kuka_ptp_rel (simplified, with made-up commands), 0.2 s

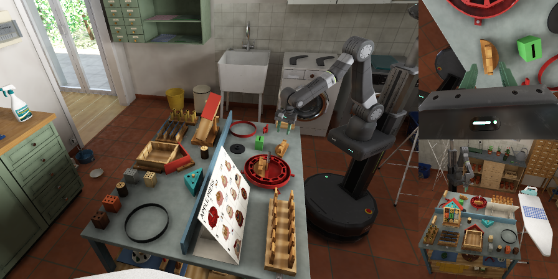R joints 7 37 82 0 60 -42, 556 -130 177, 1 0 -100, 56 -83 0, 44. Torso joints 467. Base. Camera 1401 754 979, -32 -74 -59, -91 42 -4

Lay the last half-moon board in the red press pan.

PTP_REL {A1 0.22, A2 3.47, A3 2.44, A4 0.04, A5 -5.94, A6 -0.09}
